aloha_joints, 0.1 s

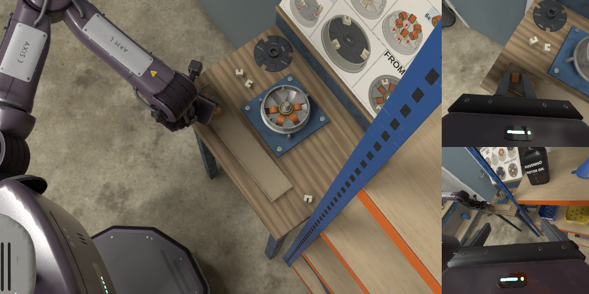R joints 83 128 -69 121 -50 56 -88, 348 -391 316, 52 69 -51, 54 -72 -43, 110. L joints 99 50 -122 118 -70 -37 10, 470 278 33, 43 29 -86, 55 -83 0, 25. Torso joints 727. Base. Camera 332 -192 1291, 9 26 -96, 89 -46 -4
[1.730, 0.880, -2.137, 2.063, -1.228, -0.651, 0.182, 0.23, 1.443, 2.227, -1.213, 2.112, -0.866, 0.979, -1.539, 1.00, 0.727, 0.000, 0.000, 0.000]

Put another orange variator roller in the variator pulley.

[1.717, 0.875, -2.140, 2.052, -1.215, -0.659, 0.176, 0.06, 1.443, 2.228, -1.212, 2.112, -0.866, 0.980, -1.539, 1.00, 0.727, 0.000, 0.000, 0.000]
